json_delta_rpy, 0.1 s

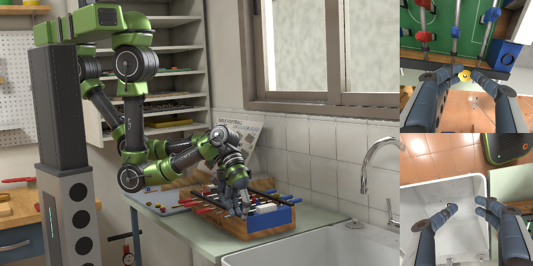R 217 -536 157, 0 0 -100, 24 97 0, 31, tips 0 -24 145, 12 24 146, -12 24 146. L 354 -334 115, 0 -3 -100, -12 -99 3, 13, tips 0 15 144, 12 -13 145, -12 -17 145. Base. Camera -653 -1521 589, 60 79 -13, 79 -61 -7

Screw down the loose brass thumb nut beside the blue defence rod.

{"left": {"rotation": {"roll": -0.2, "pitch": -0.1, "yaw": -4.0}, "grip": 0.00}}
